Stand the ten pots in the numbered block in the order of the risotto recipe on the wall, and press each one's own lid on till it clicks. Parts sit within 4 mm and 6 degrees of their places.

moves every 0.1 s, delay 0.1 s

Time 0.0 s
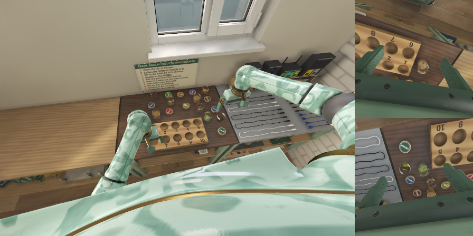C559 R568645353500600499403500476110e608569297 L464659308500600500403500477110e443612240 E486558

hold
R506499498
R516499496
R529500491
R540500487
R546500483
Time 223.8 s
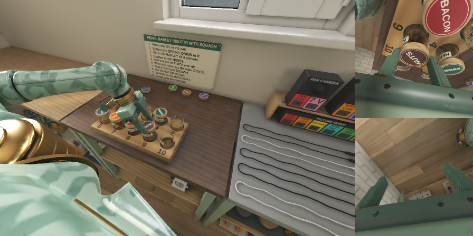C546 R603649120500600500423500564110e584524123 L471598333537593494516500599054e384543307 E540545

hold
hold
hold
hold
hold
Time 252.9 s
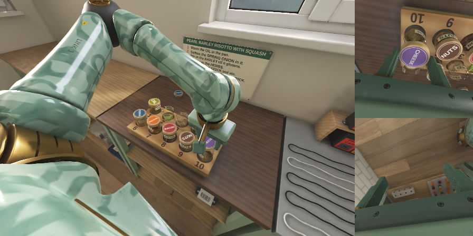C546 R603650120500600500423500564110e584525123 L523592311513598516424500565054e459516340 E540545

hold
hold
hold
hold
hold
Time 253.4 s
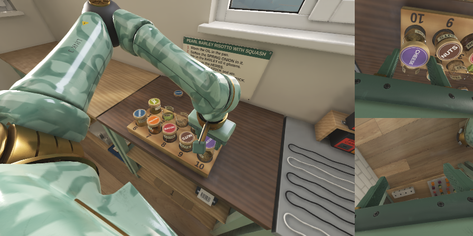C546 R603650120500600500423500564110e584525123 L523592311513598516424500565054e459516340 E540545

hold
hold
hold
hold
hold
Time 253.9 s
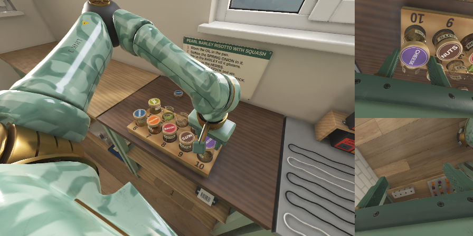C546 R603650120500600500423500564110e584525123 L523592311513598516424500565054e459516340 E540545

hold
hold
hold
hold
hold
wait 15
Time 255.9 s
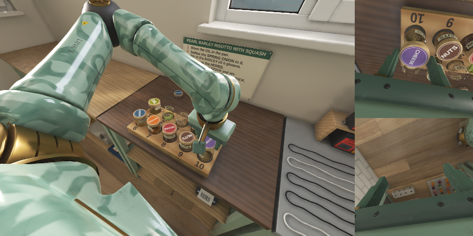C546 R603650120500600500423500564110e584525123 L523592311513598516424500565054e459516340 E540545

hold
hold
hold
L501503501
L502507502
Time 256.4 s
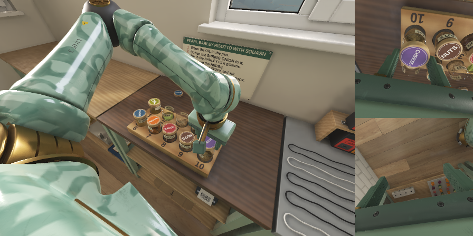C546 R603650120500600500423500564110e584525123 L523592311513598516424500565054e459516340 E540545

L502511502
L502513502
L501512501
L500511500
L499509499
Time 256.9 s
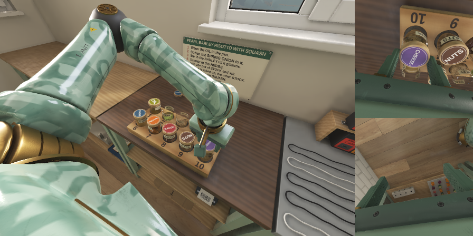C546 R603650120500600500423500564110e584525123 L525597312513598516424500565054e460520341 E540545

L500507500
L500507500
L500507500
L500507500
L500509501
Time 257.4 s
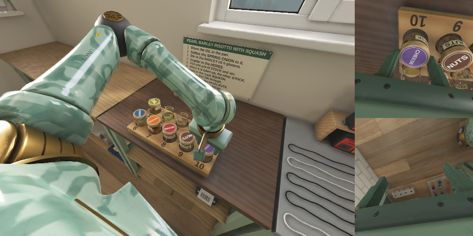C546 R603650120500600500423500564110e584525123 L525602312514598516424500565054e462522342 E540545

L500510501
L500508501
L499504500
L499499500
L499494500
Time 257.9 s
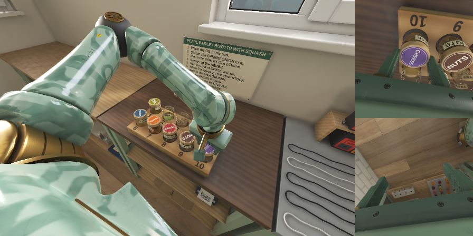C546 R603650120500600500423500564110e584525124 L525602312514598516424500565054e462523342 E540545

L499491499
L500493499
L500497500
hold
hold
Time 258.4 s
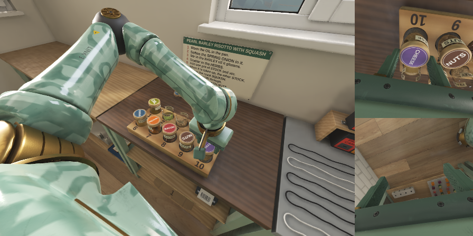C546 R603650120500600500423500564110e584525123 L525600311513598516424500565054e461521342 E540545

hold
hold
hold
hold
hold
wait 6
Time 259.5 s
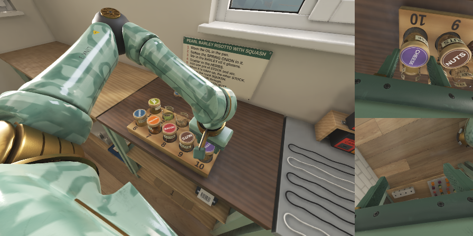C546 R603650120500600500423500564110e584525123 L525600312513598516424500565054e461521342 E540545

hold
hold
hold
hold
L500503500
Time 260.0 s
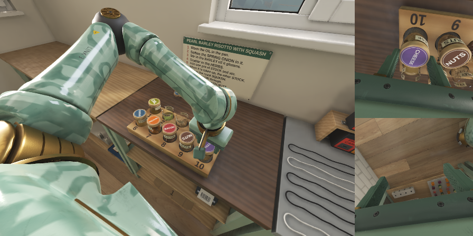C546 R603650120500600500423500564110e584525123 L525600312513598516424500565054e461521342 E540545

L500506500
L500506500
L500503500500500500514
L499500499
hold
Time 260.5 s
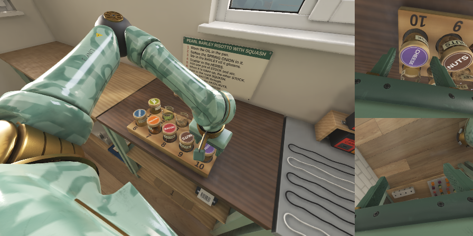C546 R603650120500600500423500564110e584525123 L525602312513598516424500565068e461522342 E540545

hold
L500498500
L500491500
L500483500
L499480499
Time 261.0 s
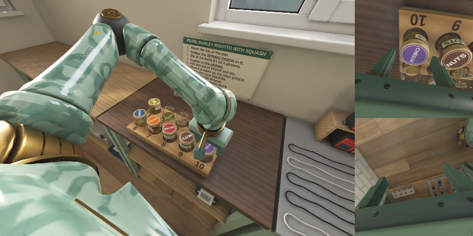C546 R603650120500600500423500564110e584525123 L525599312513598516424500565068e461521342 E540545

L500482500
L500489500
hold
hold
hold
